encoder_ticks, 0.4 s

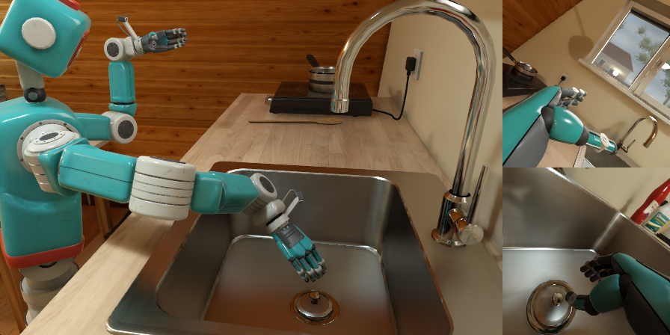R joints 108 70 -124 91 -138 76 -38, 383 -416 95, 38 -17 -91, -14 -98 13, 31, tips 10 10 82, 14 50 82, 3 51 83, -8 51 80, -19 52 72. L joints 71 16 10 109 70 -79 81, 376 102 456, 4 -99 12, -99 -6 -15, 63, tips 10 8 81, 14 -69 82, 3 -70 83, -8 -70 80, -19 -69 68. Torso joints 275. Camera -26 -813 524, 53 75 -39, 82 -58 -1
3272,2844,640,3083,475,2918,1612,31,10,10,82,14,50,82,3,51,83,-8,51,80,-19,52,72,2859,2233,2162,3284,2850,1152,2966,63,10,8,81,14,-69,82,3,-70,83,-8,-70,80,-19,-69,68,275

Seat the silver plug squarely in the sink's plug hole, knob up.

3432,2968,719,3234,495,3096,1453,30,10,11,82,14,51,82,3,51,83,-8,51,80,-19,52,72,2858,2233,2162,3282,2850,1153,2965,63,10,8,81,14,-69,82,3,-70,83,-8,-70,80,-19,-69,68,275
